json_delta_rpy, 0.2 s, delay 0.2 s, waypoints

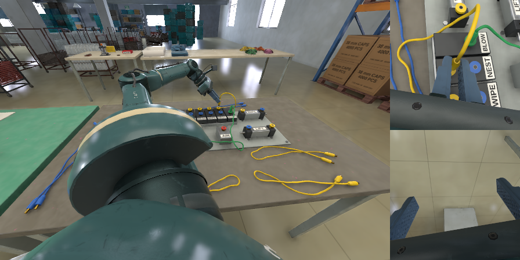R 335 -471 266, 34 0 -94, 0 100 0, 110. L 416 623 109, 59 -38 -71, -54 -84 0, 11. Base. Head 68 39. Camera 62 79 420, 29 72 -63, 93 -38 0

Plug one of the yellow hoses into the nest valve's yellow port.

{"right": {"position": {"x": -0.2, "y": 0.2, "z": 0.6}}, "left": {"position": {"x": 1.3, "y": 1.8, "z": -13.9}, "rotation": {"roll": 0.4, "pitch": 0.5, "yaw": 0.4}, "grip": 0.00}, "head": {"pan": -0.2, "tilt": 0.0}}
